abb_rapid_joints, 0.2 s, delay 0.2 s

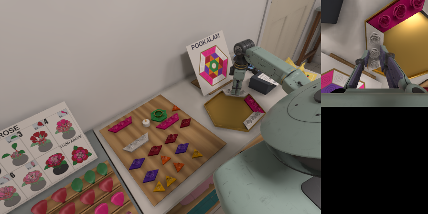R joints 79 111 -87 80 -70 97 136, 683 -340 58, 0 0 -100, -73 69 0, 27. Torso joints 462. Base. Camera 66 314 761, 69 -23 -68, -41 -90 -12
MoveAbsJ [78.9,110.8,-86.7,79.9,-70.2,96.5,136.2], vmax, fine, tool0;
g_MoveTo 27.3;
Set_torso [462.1];
Set_base [0.0,0.0,0.0];

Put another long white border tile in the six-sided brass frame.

MoveAbsJ [79.3,110.0,-87.4,81.1,-70.8,95.4,136.7], vmax, fine, tool0;
g_MoveTo 0.0;
